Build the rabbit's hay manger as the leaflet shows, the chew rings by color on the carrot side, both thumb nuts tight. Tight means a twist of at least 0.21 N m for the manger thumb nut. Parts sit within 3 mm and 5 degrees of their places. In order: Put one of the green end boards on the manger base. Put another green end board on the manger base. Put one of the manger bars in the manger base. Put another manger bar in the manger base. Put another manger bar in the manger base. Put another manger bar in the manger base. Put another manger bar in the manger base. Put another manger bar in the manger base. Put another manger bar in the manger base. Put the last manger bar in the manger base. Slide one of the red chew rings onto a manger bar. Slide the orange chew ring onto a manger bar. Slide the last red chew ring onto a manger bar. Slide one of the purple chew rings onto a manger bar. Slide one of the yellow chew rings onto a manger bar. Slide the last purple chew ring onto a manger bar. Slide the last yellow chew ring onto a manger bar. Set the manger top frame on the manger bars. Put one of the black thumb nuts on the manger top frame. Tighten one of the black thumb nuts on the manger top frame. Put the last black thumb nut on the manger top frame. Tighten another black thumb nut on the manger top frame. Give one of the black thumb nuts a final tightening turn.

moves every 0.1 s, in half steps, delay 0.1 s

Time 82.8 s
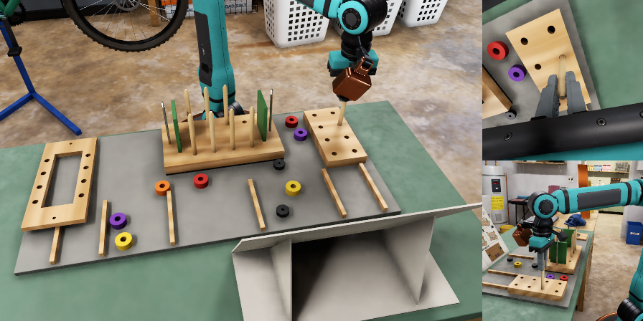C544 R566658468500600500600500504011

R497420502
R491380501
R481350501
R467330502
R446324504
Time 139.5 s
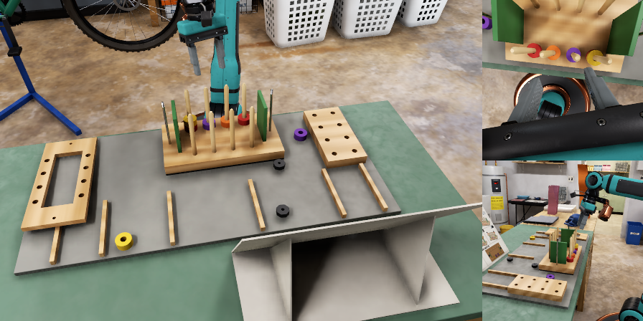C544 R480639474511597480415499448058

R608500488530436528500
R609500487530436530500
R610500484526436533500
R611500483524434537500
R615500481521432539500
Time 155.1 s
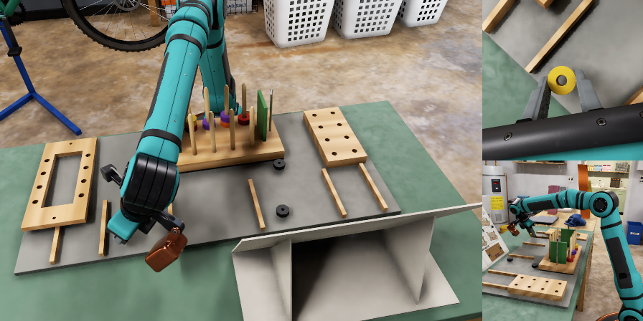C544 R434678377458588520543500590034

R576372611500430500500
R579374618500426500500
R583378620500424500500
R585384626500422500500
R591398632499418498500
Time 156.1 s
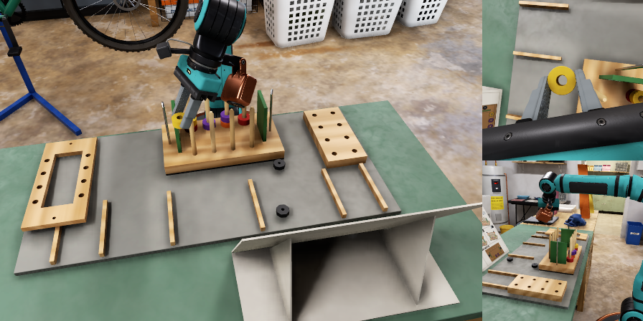C544 R466637424461588474445500583034

R614514660500402497500
R614518660500404497500
R610518655500406497500
R603518645502412499500
R584514619502428499500
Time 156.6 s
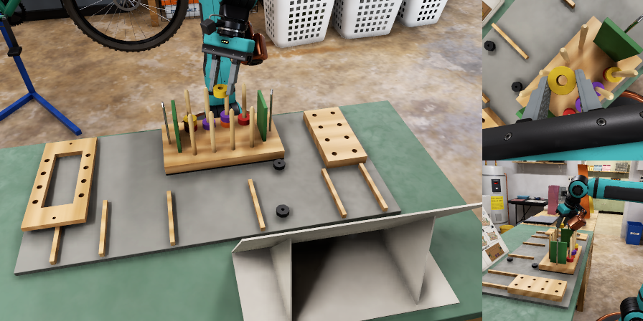C544 R487639453483588456406500535034

R564510592502446499500
R540506555502466496500
R523504528
R510502510502492499500
hold
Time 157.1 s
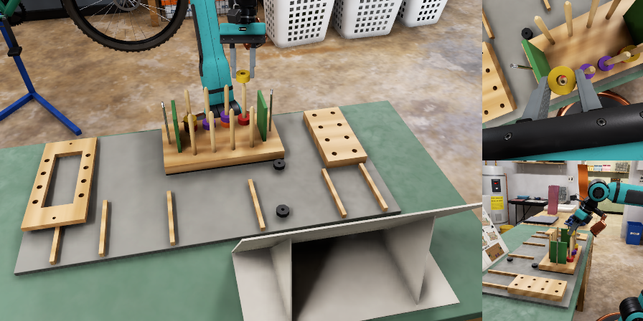C544 R499641470500588453400500501034

hold
hold
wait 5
R500514500
R500530500
R500548500
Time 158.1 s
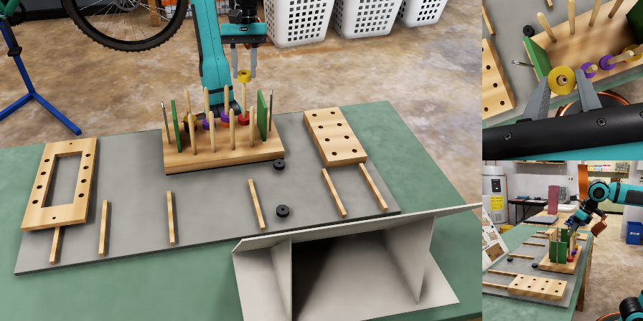C544 R499642470501589454400500499034

R498560501
R500576503
R500590503
R501592502
R501586502
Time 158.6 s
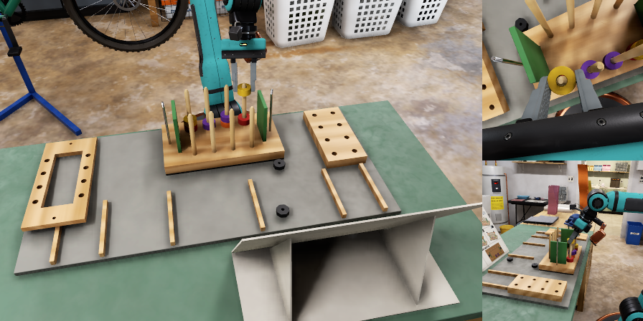C544 R499654470501588453400500499034

R501576502
R501566502
R500554500
R500542500
R500528500
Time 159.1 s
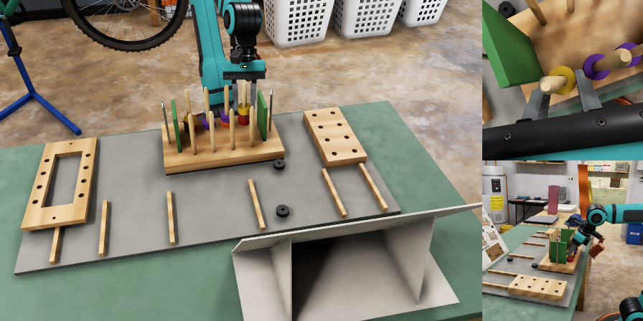C544 R499668470501588453400500499034

hold
hold
hold
hold
R501500502500500500510
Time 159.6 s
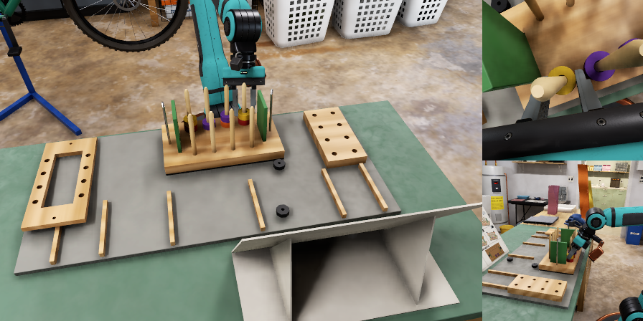C544 R499672470501589454400500499034

R501500502500500500507
hold
R500498500
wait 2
R499472513
R500442527
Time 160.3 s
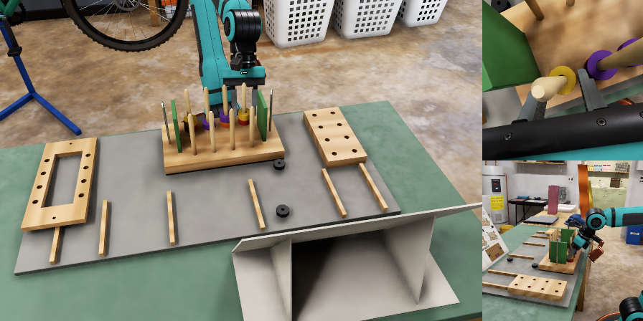C544 R499672470501589454400500499041

R500394537
R498360538500502500515
R490352524502508499500
R476362508504518499500
R445390483509542499500
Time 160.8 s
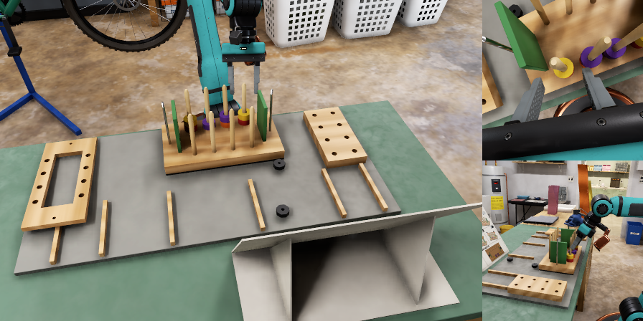C544 R499657475501589453400500499053

R412416460513570498500
R379446442516596495500
R356470432520616493500
R344488425520626490500
R340498426518630487500
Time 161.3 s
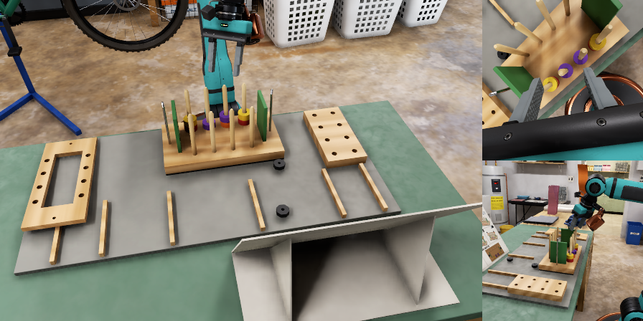C544 R483638469486592464409502541056

R340502423515632484500
R341502425514632482500
R343504424510632480500
R346506424506632478500
R346518422502632479500
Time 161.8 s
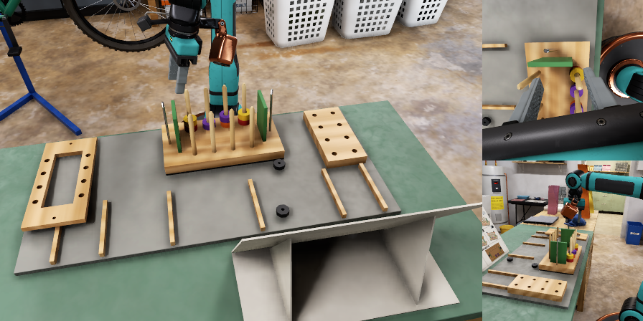C544 R455638455478597492470501596056

R347534423499632478500
R349560419495632479500
R352582420491628481500
R359606422488622484500
R366622425485616486500
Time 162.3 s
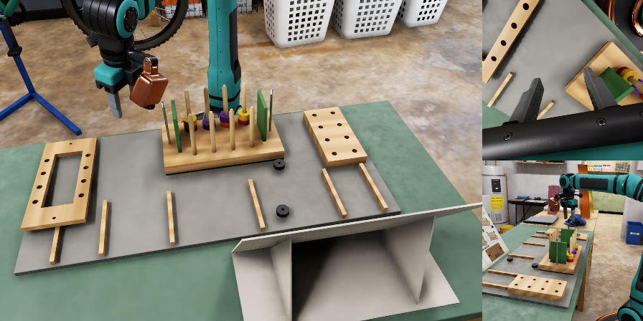C544 R427645440493600505553500585056

R377628429483606490500
R387624436484596495500
R409604450486578495500
R431580463489558498500
R459550478493536500500
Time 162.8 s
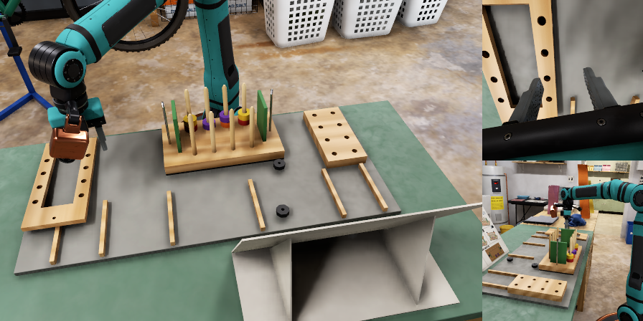C544 R404667426501600498594500533056

R479526488496520501500
hold
hold
hold
hold
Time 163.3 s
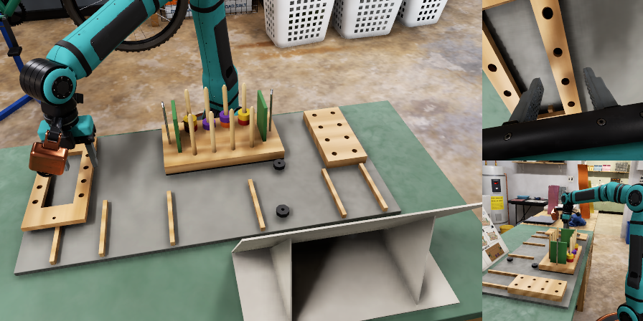C544 R399674423501600494598500517056

hold
hold
R502496503
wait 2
R502522503
R502548503
R502564503
R502564503
R502544503
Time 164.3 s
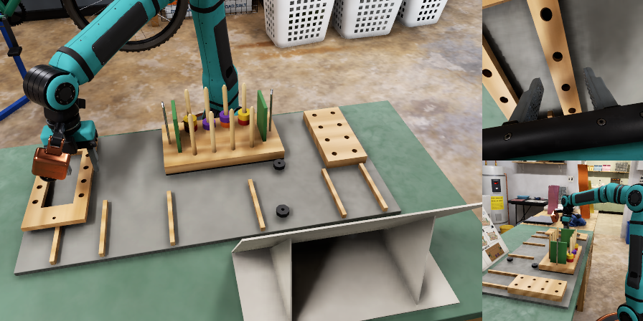C544 R399677423501600494598500517056

hold
R501508502
hold
hold
hold
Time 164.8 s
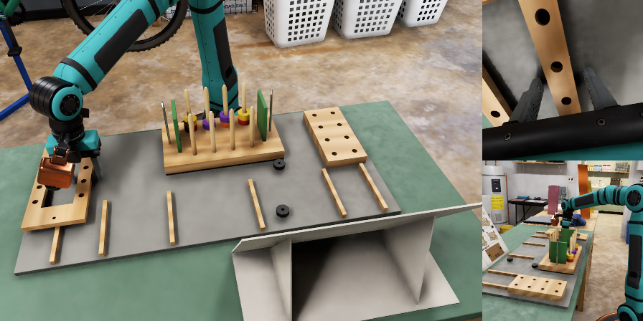C544 R399685423501600494598500517056

R501498502500498500460
R501496502500498500460
R501496502500498500460
R501496502500500500467
R501492502
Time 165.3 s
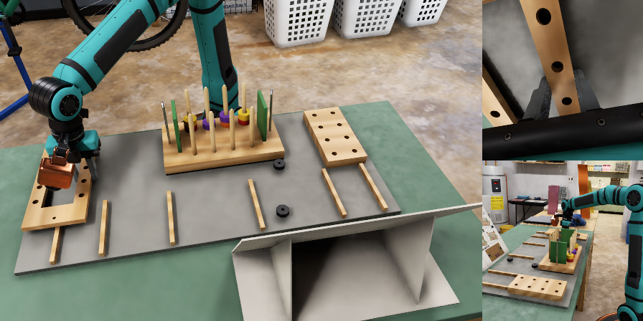C544 R399685423501600495598500518032

R504468502
R510436503498504501500
R533392508498516501500
R561360515501530502500
R593344522501548502500
R613340526503558500500
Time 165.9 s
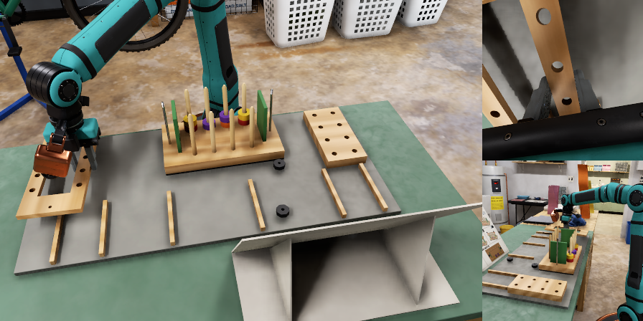C544 R402673424501600494599500512032

R630346529503566500500
R640354532502570499500
R650366532502576499500
R659386535502580499500
R665420536503584498500
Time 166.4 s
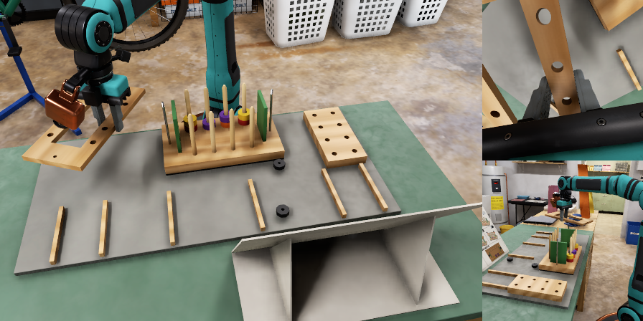C544 R425645429499600496595500470032

R671456538503586498500
R678488541503590498500
R687506542502594496500
R687518542502596496500
R680520540502590496500
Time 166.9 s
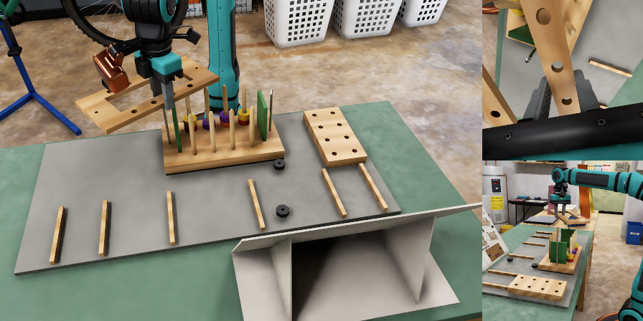C544 R457636436498600498563500423032

R648520533502576496500
R613514526502556496500
R569510517502534496500
R537504510
hold
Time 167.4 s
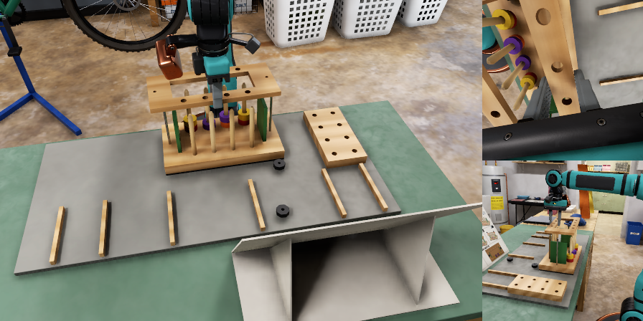C544 R484639441499600499521500402032

hold
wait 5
R498496501
hold
hold
R497512502
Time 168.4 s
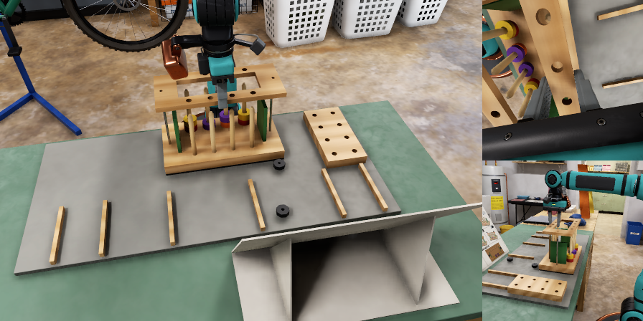C544 R486640442500600500518500402032

R497526502
R497532502
R497528502
R497520502
R498516504
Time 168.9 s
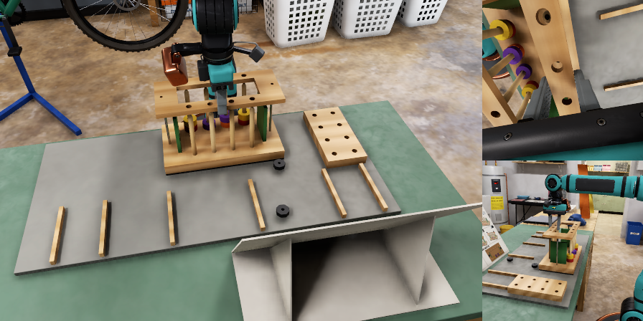C544 R485644442500600500518500402032

R500514503
R500514503
R501516502
R501518502
R501520502
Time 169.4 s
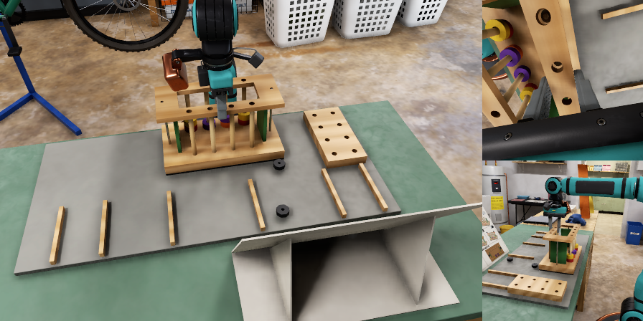C544 R485648442500600500518500402032

R501520502
R500516503
hold
hold
hold
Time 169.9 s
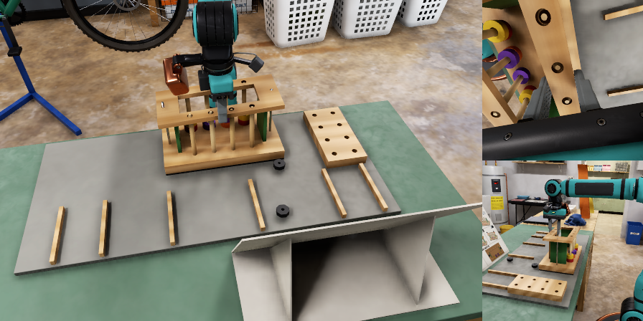C544 R485650442500600501518501402032

R500484503
R500460503
R500438503
R500426503
R501442502
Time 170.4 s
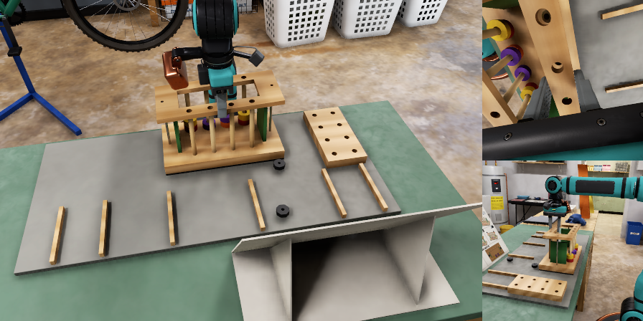C544 R485645442500600500518500402032

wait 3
R500496503
hold
hold
R500504503500500503500
R498510501499500506500
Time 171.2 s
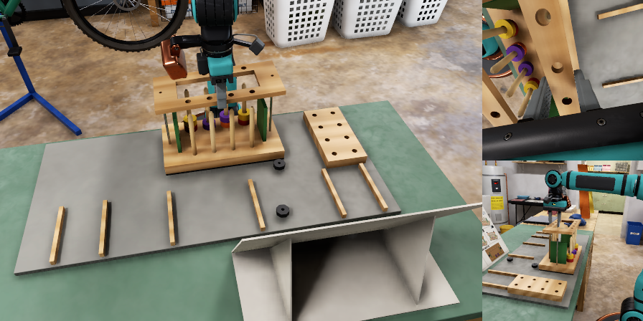C544 R485640442500600500518500402032

R498518501498500507500
R498518501498500507500
R500514503
hold
hold
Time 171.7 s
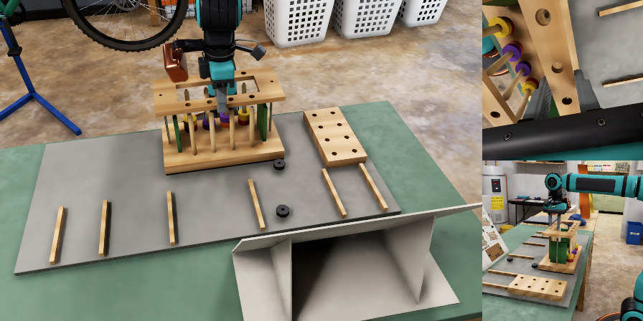C544 R485643442496600498518499402032

hold
hold
R501502502
R501508502
R500514500
R498516501
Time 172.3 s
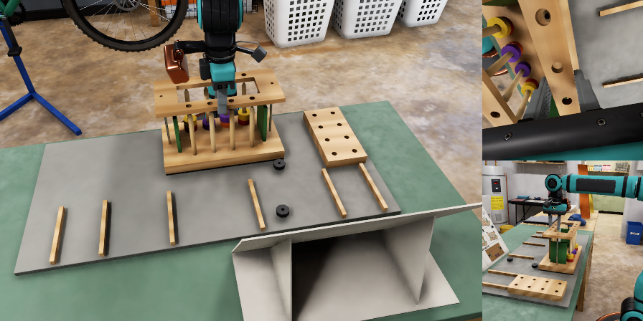C544 R485644442496600498518499402032

R498516501
R500516503
R500516503
R500518503
R500520503
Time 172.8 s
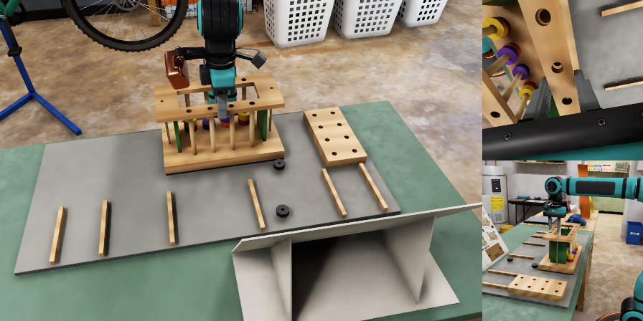C544 R485648441496600498518499402032

R500520503
R501514502
hold
hold
hold
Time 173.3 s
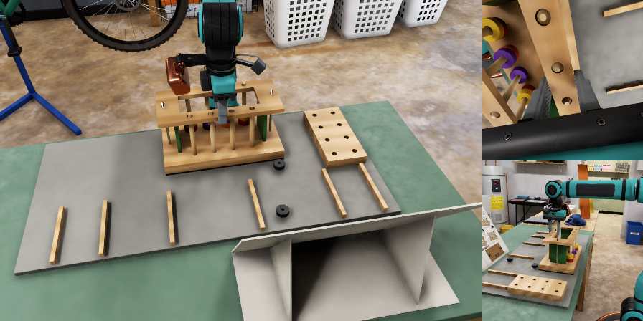C544 R485651441496600498518499402032

R500498503
hold
R500500503500500500516
hold
hold
hold
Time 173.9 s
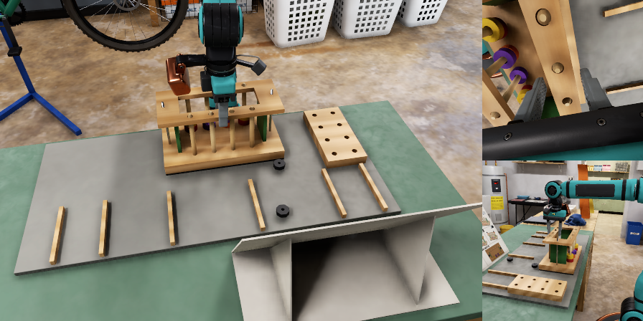C544 R485652442496600498518499402048

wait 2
R500472503
R500448500500498500500
R507430492500486500500
R514430482499468498506
R527454466500438500500
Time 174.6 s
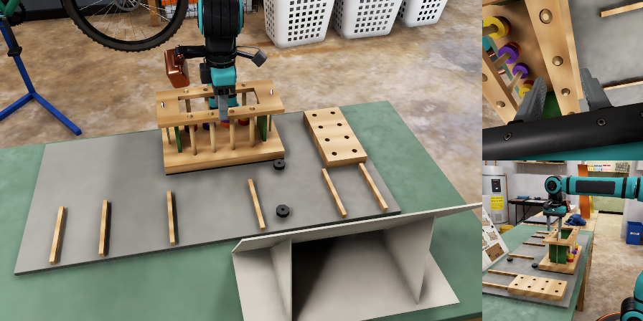C544 R486645441496600498521499402048

R538480450499412498500
R548506437502392499500
R554522431502380499500
R555528430502376499500
R555530430502374499500
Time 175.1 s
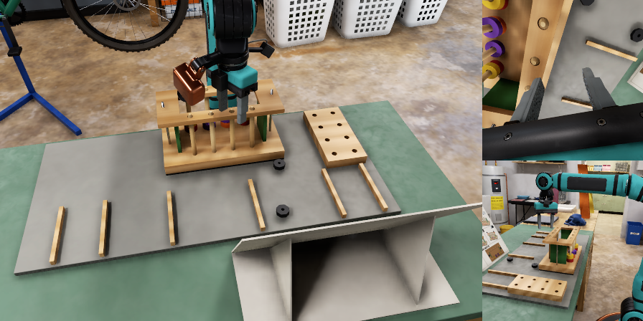C544 R493643431498600497573500431054

R555524430502374499500
R555520430502374499500
R554524428502374499500
R554534428500374500500
R554554428500374500500
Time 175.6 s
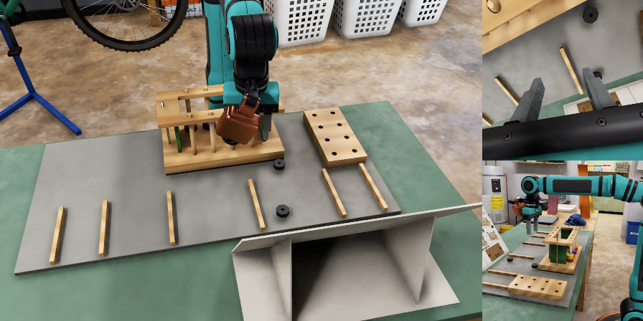C544 R504648417500600499600500507054

R554570428500374500500
R555584430502374499500
R555594430500374500500
R551598433500380500500
R547592439500388500500
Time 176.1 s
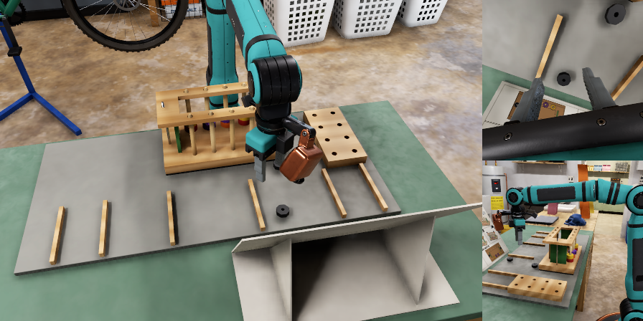C544 R514662403500600500563500578054

R538576450500408500500
R527556463500432500500
R516532478500458500500
R507516490
hold
